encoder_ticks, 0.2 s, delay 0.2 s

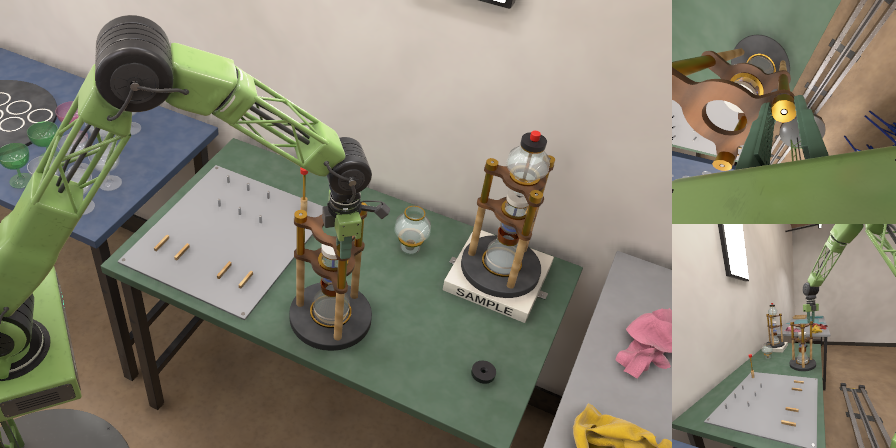R joints 10 28 104 -1 47 1, 791 -133 318, 1 -2 -100, -17 -99 2, 27. Torso joints 571. Base. Camera 293 -1223 1556, 29 66 -69, 93 -37 4
2162,2367,3227,2034,2588,2056,27,571,0,0,2048

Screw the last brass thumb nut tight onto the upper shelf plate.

2162,2367,3227,2038,2590,2481,18,571,0,0,2048
